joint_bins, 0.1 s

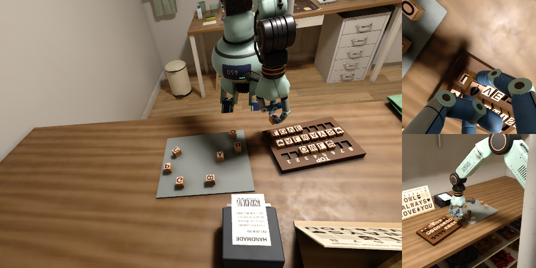R joints -22 36 93 -2 43 -96, 493 205 911, 1 2 -100, -48 88 2, 30, tips 0 28 102, 18 9 146, -18 10 147. Torso joints 289. Camera 1024 230 1356, -64 -35 -68, -32 93 -17

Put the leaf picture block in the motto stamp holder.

119 131 124 127 128 142 26 128 128 128 128 128 128 128 128 128 128
